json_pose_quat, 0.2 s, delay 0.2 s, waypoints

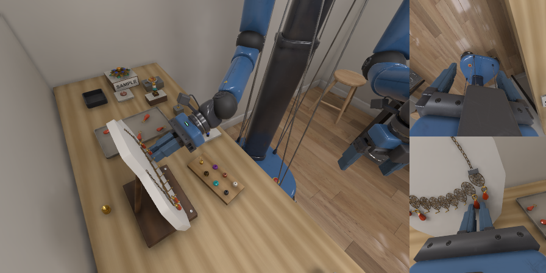R 495 -437 116, 63 -71 -31, -76 -65 -4, 13. L 451 96 121, 0 0 -100, 0 -100 0, 94. Base. Camera 773 -291 509, -67 -6 -74, -13 99 4
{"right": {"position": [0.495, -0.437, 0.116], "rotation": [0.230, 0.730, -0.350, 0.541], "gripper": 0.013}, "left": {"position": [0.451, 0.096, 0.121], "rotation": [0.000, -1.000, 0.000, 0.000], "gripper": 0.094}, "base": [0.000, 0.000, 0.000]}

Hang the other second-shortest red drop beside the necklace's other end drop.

{"right": {"position": [0.498, -0.440, 0.111], "rotation": [0.236, 0.721, -0.345, 0.552], "gripper": 0.000}, "left": {"position": [0.451, 0.096, 0.122]}, "base": [0.000, 0.001, 0.001]}
